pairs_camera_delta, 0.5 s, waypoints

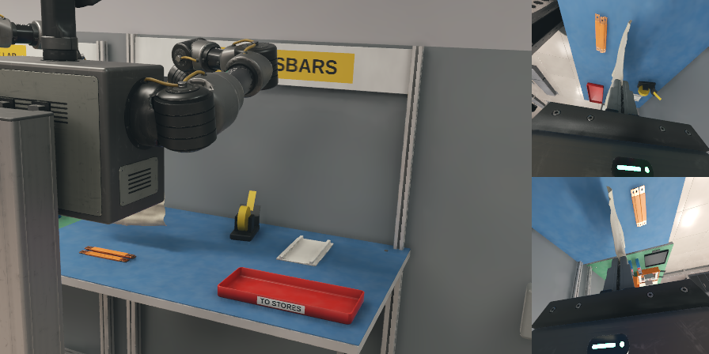R -307 -96 1650, -45 79 42, -45 20 -87, 2. L -506 -148 1737, 36 93 6, 38 -20 90, 2. Base. Camera 1514, 4 -97 -23

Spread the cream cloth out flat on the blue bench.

R: position x=+0 y=+0 z=+0 rotation rx=-0.1 ry=+0.0 rz=-0.1 grip=-1 | L: position x=+0 y=+0 z=+0 rotation rx=+0.0 ry=+0.0 rz=+0.1 grip=-1
